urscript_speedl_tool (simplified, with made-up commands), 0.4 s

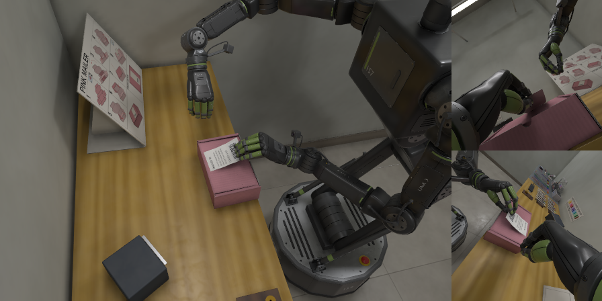R -32 777 795, 3 99 -10, 19 -10 -98, 0, tips 15 41 124, 21 51 126, 4 49 125, -12 51 122, -28 53 109. L 69 816 690, -94 35 3, 35 94 2, 0, tips 15 -38 124, 21 -50 125, 3 -47 124, -12 -45 120, -27 -49 109. Base. Camera 1680, 3 77 64, 100 -4 0

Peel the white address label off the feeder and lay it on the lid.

right: speedl(in_tool([-0.004, 0.210, 0.054, 0.05, 0.00, -0.13]), a=5)
right: rq_move(255)
right: set_thumb([0.000, 0.000, 0.000])
right: set_index([0.000, 0.000, 0.000])
right: set_middle([0.000, 0.000, 0.000])
right: set_ring([0.000, 0.000, 0.000])
right: set_little([0.000, 0.000, 0.000])
left: speedl(in_tool([-0.001, 0.000, 0.000, 0.00, 0.00, 0.00]), a=5)
left: rq_move(255)
left: set_thumb([0.000, 0.000, 0.000])
left: set_index([0.000, 0.000, 0.000])
left: set_middle([0.000, 0.000, 0.000])
left: set_ring([0.000, 0.000, 0.000])
left: set_little([0.000, 0.000, 0.000])
set_base([0.000, 0.000, 0.000])
